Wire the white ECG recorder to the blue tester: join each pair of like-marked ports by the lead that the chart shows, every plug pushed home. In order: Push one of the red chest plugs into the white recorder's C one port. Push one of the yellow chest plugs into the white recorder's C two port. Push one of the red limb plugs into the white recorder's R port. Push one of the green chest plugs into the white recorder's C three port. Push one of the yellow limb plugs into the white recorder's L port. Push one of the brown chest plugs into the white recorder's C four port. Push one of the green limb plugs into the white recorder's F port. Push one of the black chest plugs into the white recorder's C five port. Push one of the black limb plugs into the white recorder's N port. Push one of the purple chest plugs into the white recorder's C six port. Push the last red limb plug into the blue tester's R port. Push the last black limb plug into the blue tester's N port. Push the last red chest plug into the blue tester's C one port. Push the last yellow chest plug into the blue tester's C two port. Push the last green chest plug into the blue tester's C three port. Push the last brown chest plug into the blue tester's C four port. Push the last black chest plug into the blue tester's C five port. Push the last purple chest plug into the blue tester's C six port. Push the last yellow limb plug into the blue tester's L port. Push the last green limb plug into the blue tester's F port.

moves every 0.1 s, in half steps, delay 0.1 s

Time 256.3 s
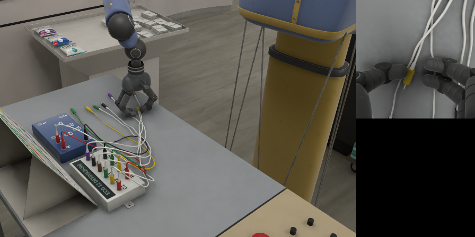C533 R471708585500600500413500451022t500477657i515521660m485521660e437579678

hold
hold
hold
R502506498t500499502i500496500m500496500
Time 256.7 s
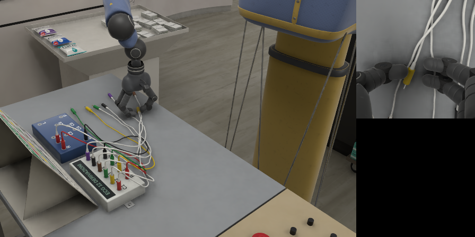C533 R471708585501600500413500451022t500477658i515521660m485522660e437579678

R502506496t500499501i500495500m500495500
Ri500495500m500495500
Ri500495500m500495500
Ri500495500m500495500
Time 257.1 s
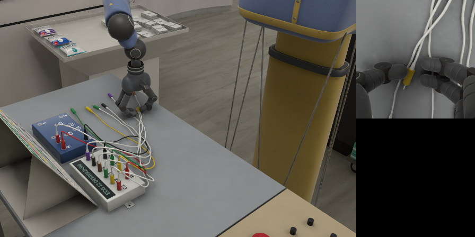C533 R471708585500600500413500451018t500476657i515517660m485517660e437579678

Ri500495500m500495500
Ri500495500m500495500
Ri500495500m500495500
Rm500495500
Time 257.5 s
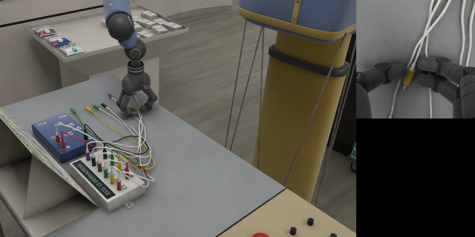C533 R471708585500600500413500451012t500477657i515511660m485511660e437579678

Ri500496501m500495500
Ri500496501m500495500
Ri500496501m500495500
Ri500495500m500496500
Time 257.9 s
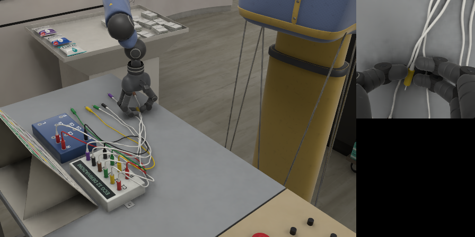C533 R471708585500600500413500451008t500477657i515508660m485506660e437579678

Rt500503501i500499499m500499499
R504502500t500506500i500498498m500498498
R504492500i500498499
R502478498
